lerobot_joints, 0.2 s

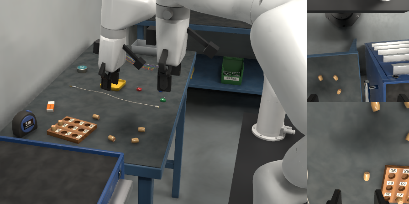R joints 51 24 -23 79 6 74 -146, 576 -11 141, 10 -2 -100, 9 100 -1, 42. L joints 55 -32 -19 114 -10 96 -142, 340 194 269, 0 0 -100, 0 100 0, 89. Camera 152 1022 645, 23 -86 -46, -96 -28 3
{"right_j1.pos": 50.8, "right_j2.pos": 24.3, "right_j3.pos": -23.3, "right_j4.pos": 79.1, "right_j5.pos": 5.8, "right_j6.pos": 74.1, "right_j7.pos": -146.3, "right_grip.pos": 47, "left_j1.pos": 55.3, "left_j2.pos": -32.0, "left_j3.pos": -19.1, "left_j4.pos": 114.1, "left_j5.pos": -10.1, "left_j6.pos": 96.4, "left_j7.pos": -142.2, "left_grip.pos": 100}

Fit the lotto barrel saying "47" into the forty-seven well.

{"right_j1.pos": 51.4, "right_j2.pos": 30.2, "right_j3.pos": -24.7, "right_j4.pos": 78.7, "right_j5.pos": 7.9, "right_j6.pos": 67.6, "right_j7.pos": -145.9, "right_grip.pos": 40, "left_j1.pos": 55.3, "left_j2.pos": -31.9, "left_j3.pos": -19.1, "left_j4.pos": 114.0, "left_j5.pos": -10.0, "left_j6.pos": 96.4, "left_j7.pos": -142.2, "left_grip.pos": 100}
